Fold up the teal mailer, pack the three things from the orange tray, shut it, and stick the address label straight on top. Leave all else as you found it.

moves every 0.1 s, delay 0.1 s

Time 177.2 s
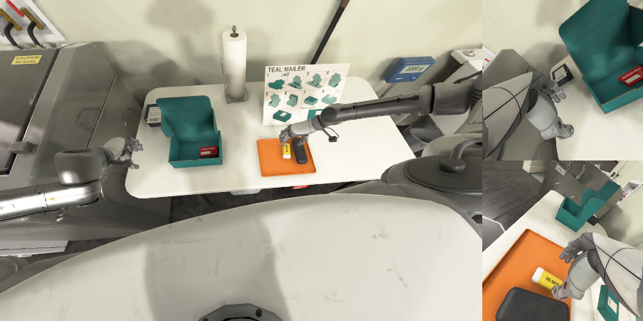C564 R561668352497600500400497509061t512512634i525589635m507589636r489590632e632556310 L398640320498600507518507402059t512487634i525412635m507411635r489411631e345552238 E487564

hold
hold
hold
R498499499
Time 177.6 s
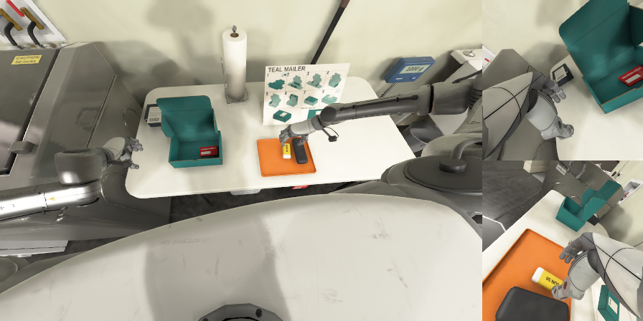C564 R561668352497600500400497509061t512512634i525589635m507589636r489590632e633556310 L399640320499600507518507402059t512487634i525412635m507411635r489411631e345552237 E487564

hold
hold
hold
R498506499t500503500i500497500m500498500r500498500
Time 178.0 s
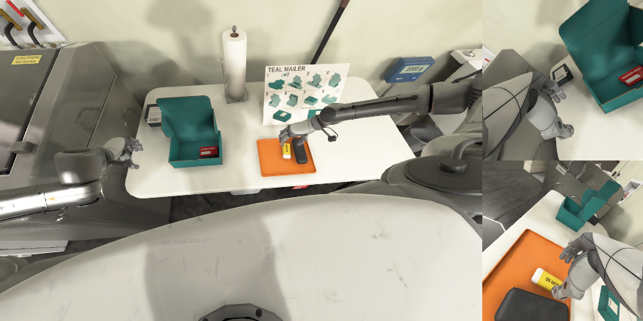C564 R561668352497600500400497509061t512512634i525589635m507589636r489590632e632556311 L399640320499600507518507402059t512487634i525412635m507411635r489411631e345552238 E487564

R496514499t500506500
R494523500t500501500i500499500r500499500
R494528500t500501500i500499500r500499500
R496529499t500499500e488522509
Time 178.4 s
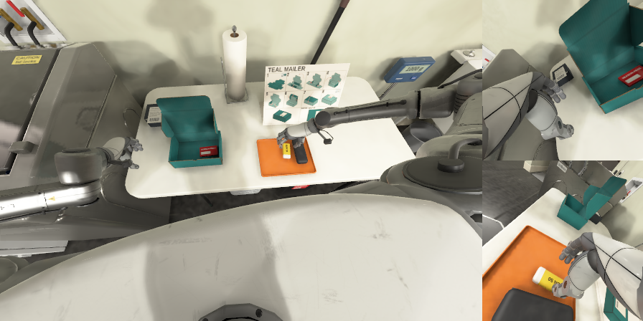C564 R559675352497600500400497509055t513516634i525587635m507587636r489588632e630560312 L399640320499600507518507402059t512487634i525412635m507411635r489411631e345552238 E487564

R498524499e491519505
R497517500
R495510499
R495506500
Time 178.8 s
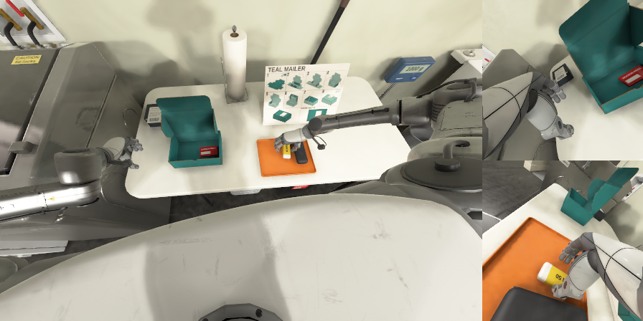C564 R557684353497600500400497509057t513514634i524586635m507587636r489587632e626569314 L399640320499600507518507402059t512487634i525412635m507411635r489411631e345552238 E487564

R496506500
R498504499
hold
hold
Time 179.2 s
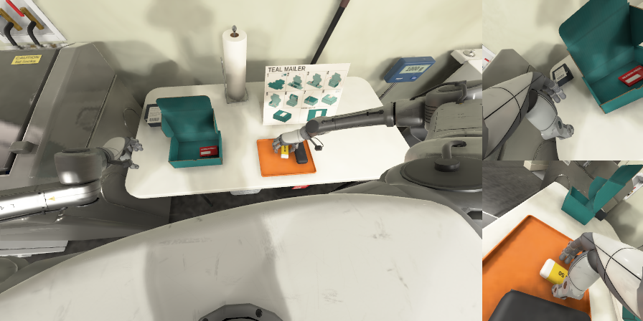C564 R556686353497600500400497509056t513514634i524586635m507587636r489587632e626570315 L399640320499600507518507402059t512487634i525412635m507411635r489411631e345552237 E487564

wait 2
Rt500502500i500498500m500498500r500498500
Rt501505500i500495500m500494500r500495500
Rr500495500
Rt501505500i500495500m500494500r500495500
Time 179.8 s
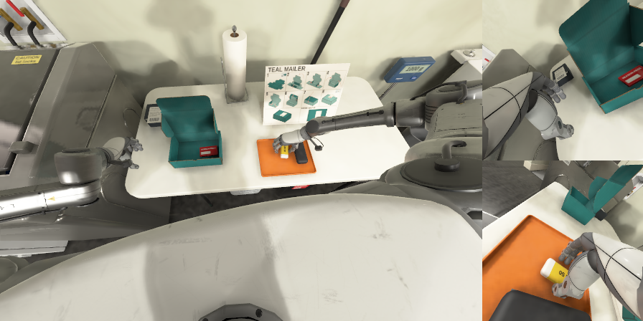C564 R556686353497600500400497509048t513518634i524582636m507582636r489583632e626570315 L399640320499600507518507402059t512487634i525412635m507411635r489411631e345552237 E487564

Rt501504500i500495500m500494500r500494500
Rt501504500i500495500m500494500r500494500
Rt501504500i500495500m500494500r500494500
Rt501504500i500495500m500494500r500494500
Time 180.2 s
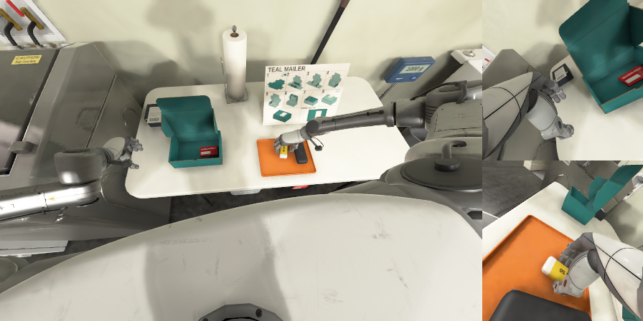C564 R556686353497600500400497509038t514522634i524577636m507576636r489576632e626570315 L399640320499600507518507402059t512487634i525412635m507411635r489411631e345552237 E487564

Ri500498499m500499499r500495500
Rt501512498i500495499m500498499
R500499499t502520496i499492498m500496498r500497499
Rt502521495i499490498m500495498r500496499
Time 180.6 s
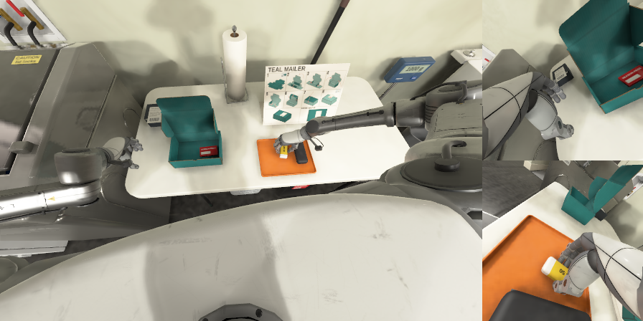C564 R556686353497600500400497509036t514523634i525575635m507575636r489573632e626570315 L399640320499600507518507402059t512487634i525412635m507411635r489411631e345552237 E487564

Rt502522495i499488497m500492498
Rt502521495
Rt502521495
Rt502521495m499493498
Rt502521495
R500498499t502521495
R500491499t502521495
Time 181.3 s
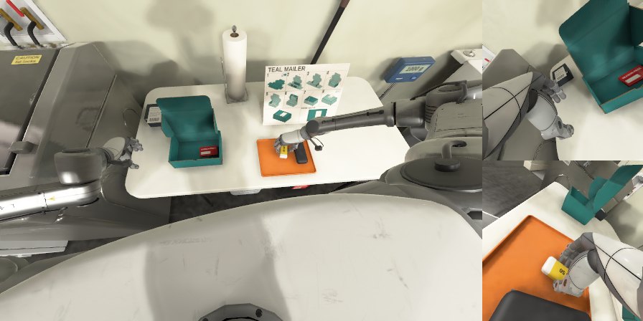C564 R556686353497600500400497509035t514523634i525575635m506574636r489573632e626570315 L399640320499600507518507402059t512487634i525412635m507411635r489411631e345552237 E487564

R499481499t502521495
R497468499501501500500t502521495
R493458498500503500500t501521495e503464506
R487457497500505500500t501521495e504465503
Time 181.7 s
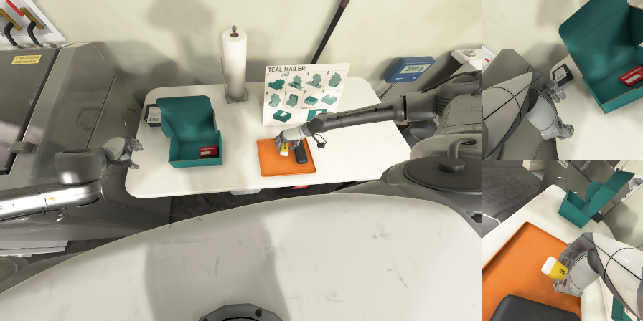C564 R555674352497600501401497511035t514523634i525575635m506574636r489573632e628560316 L399640320499600507518507402059t512487634i525412635m507411635r489411631e345552237 E487564

R481462495500507500500t501521495e508486493
R476470491499511500500t501521495
R474475491500515500500t501521495
R475481492501518501500t501521495
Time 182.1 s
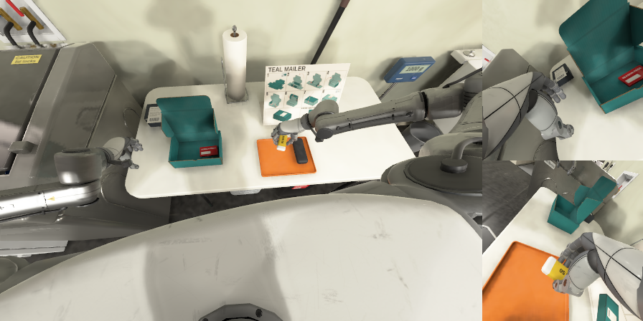C564 R546661350499600500403499525035t514523634i525575635m506574636r489573632e633560309 L399640320499600507518507402059t512487634i525412635m507411635r489411631e345552237 E487564

R476485494501519501500t501521495
R477489495500519501500t501521495
R477491495501519500500t501521495
R477493495501520500500t501521495
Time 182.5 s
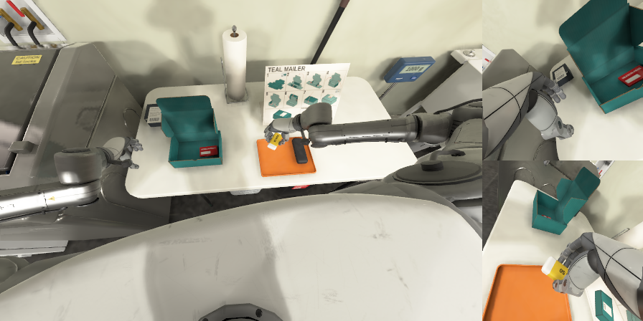C564 R536656348498600501413498550035t514523634i525575635m506574636r489573632e634576301 L399640320499600507518507402059t512487634i525412635m507411635r489411631e345552238 E487564

R477493494501520500500t501521495
R476494494501519500500t501521495
R476495494501519500500t501521495
R474496493500519500500t501521495
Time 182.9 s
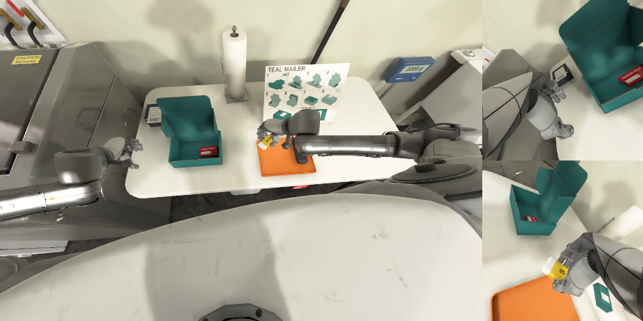C564 R526653347498600502430497572035t514523634i525575635m506574636r489573632e628592299 L399640320499600507518507402059t512487634i525412635m507411635r489411631e345552238 E487564

R472496492500519500500t501521495
R469496492500518500500t501521495e461540506
R466497492500518499500t501521495e454540508
R461498491500518499500t501521495e445541509
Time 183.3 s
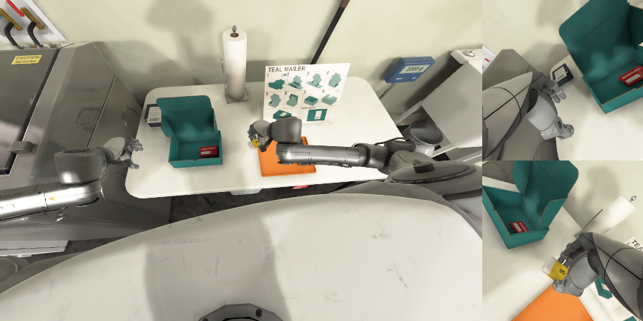C564 R513651344498600502452497588035t514523634i525575635m506574636r489573632e613609300 L399640320498600507518507402059t512487634i525412635m507411635r489411631e345552238 E487564

R457500489500518499500t501521495e438540507
R452501488500518499500t501521495e430537506
R448501487500518499500t501521495e425532505
R445502488500516499500t501521495e423525503
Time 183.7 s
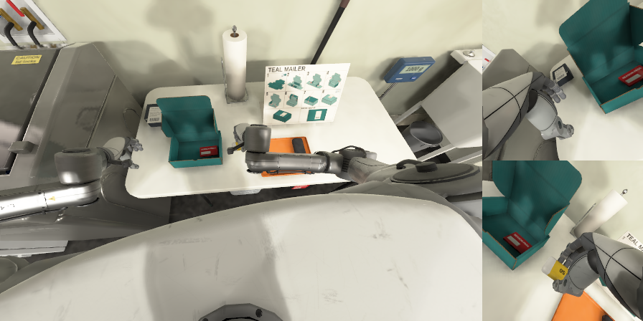C564 R494651340499600502477497597035t514523634i525575635m506574636r489573632e586624302 L399640320499600507518507402059t512487634i525412635m507411635r489411631e346552238 E487564

R444502490500513499500t500521495e425518502
R444502493500509499500t500521495e431510503
R444501495500505500500t500521495e437503504
R445500499500502500500t500522495e443497504
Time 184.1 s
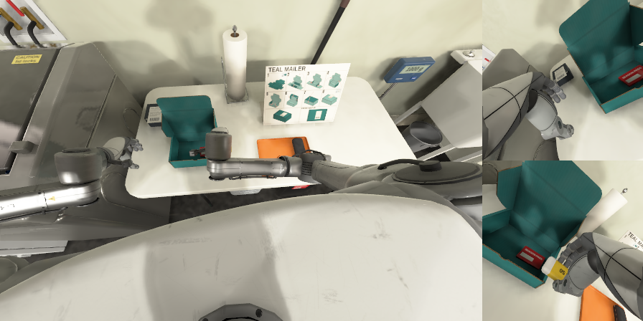C564 R471652337500600502491498600035t514523634i525575635m506574636r489573632e558629303 L399640320499600507518507402059t512487634i525412635m507411635r489411631e346552238 E487564

R446500500t500522495e446493504
R446501501t500521495e448490503
R445501501t500522495e449487502
R445501503t500522495e451480508
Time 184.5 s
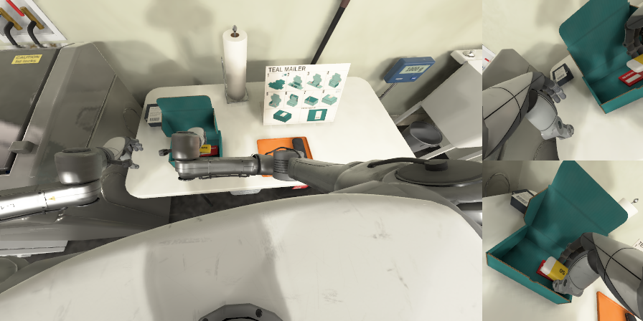C564 R448653338501600502491498600035t514523634i525575635m506574636r489573632e535625304 L399640320499600507518507402059t512487634i525412635m507411635r489411631e346552238 E487564

R448502506t500522495e456470519
R461505515t500522495e469466527
R476507524t500522495e481468528
R490507525t500522495e492475523
